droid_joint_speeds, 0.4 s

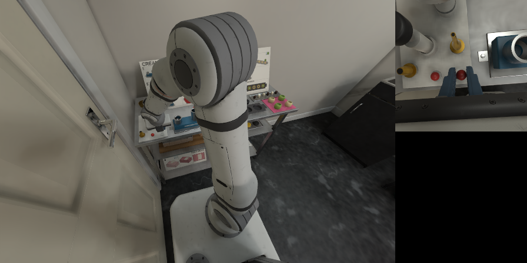R joints -30 14 125 -32 22 -124, 505 209 56, 42 1 -91, 4 -100 0, 18. Torso joints 326. Camera -2 132 593, 62 -15 -77, -24 -97 0

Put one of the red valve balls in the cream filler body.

[0.33, -0.16, -0.08, 0.29, 0.19, -0.37, 0.86, 0.000]
